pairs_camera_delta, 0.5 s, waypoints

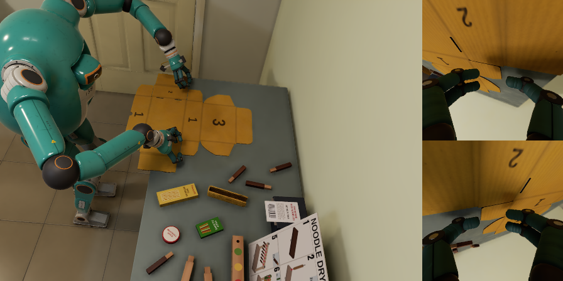R -120 29 1350, 45 22 86, -15 -94 31, 40, tips 0 -29 129, 12 28 130, -12 28 130. L -102 -249 1578, 43 83 36, 23 -49 84, 40, tips 0 30 130, 12 -28 131, -12 -28 131. Base. Camera 1956, 10 -62 -77

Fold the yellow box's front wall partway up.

R: position x=-10 y=-36 z=+23 rotation rx=-8.1 ry=-9.1 rz=+9.2 grip=+1 thumb thumb_x=+0 thumb_y=+0 thumb_z=+0 index index_x=+0 index_y=+0 index_z=+0 middle middle_x=+0 middle_y=+0 middle_z=+0 | L: position x=-26 y=-7 z=-21 rotation rx=-2.2 ry=-14.0 rz=-5.9 grip=-1 thumb thumb_x=+0 thumb_y=-1 thumb_z=+0 index index_x=+0 index_y=+0 index_z=+1 middle middle_x=+0 middle_y=+0 middle_z=+1 | base forward=+0 left=+0 turn_left=+0.0
